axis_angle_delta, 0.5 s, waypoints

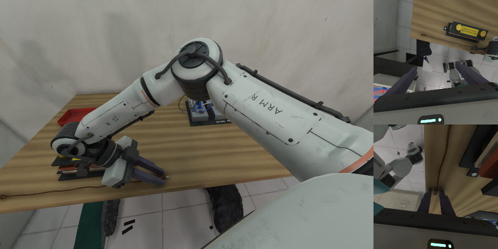R 376 -63 17, -22 -56 -80, 93 -36 0, 26. L 410 326 287, 0 0 -100, 0 -100 0, 128. Base. Head -29 42. Camera 143 -40 440, 66 -36 -66, -48 -88 0

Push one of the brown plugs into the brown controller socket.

right position: 0.0 0.0 -0.1; rotation: 0.82 -0.51 0.27 0.1; gripper: 0.0
left position: 0.0 0.0 0.0
